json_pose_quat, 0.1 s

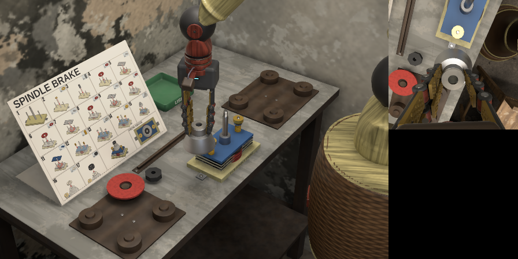R 493 22 201, -1 0 -100, -100 3 1, 38. Base. Camera 223 1225 1072, 19 -79 -58, -97 -22 -1
{"arm": {"position": [0.493, 0.022, 0.201], "rotation": [0.004, 0.696, -0.718, -0.001], "gripper": 0.038}, "base": [0.000, 0.000, 0.000]}

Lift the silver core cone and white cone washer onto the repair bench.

{"arm": {"position": [0.501, 0.048, 0.182], "rotation": [0.001, 0.576, -0.818, 0.000], "gripper": 0.029}}
